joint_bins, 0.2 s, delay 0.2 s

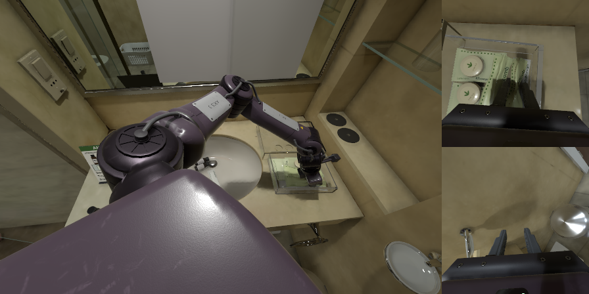R joints -47 37 -38 133 66 -23 -92, 297 -257 887, 77 -28 -58, -61 -4 -79, 36. L joints 77 32 -109 77 -38 -11 -80, 603 122 831, 36 -22 -91, -52 -85 0, 29. Torso joints 790. Base. Head 57 52. Camera 95 63 1494, 33 51 -79, 84 -55 0

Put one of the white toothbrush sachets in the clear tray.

128 128 128 128 128 128 128 83 135 135 131 140 120 126 133 66 128 128 128 128 128 128
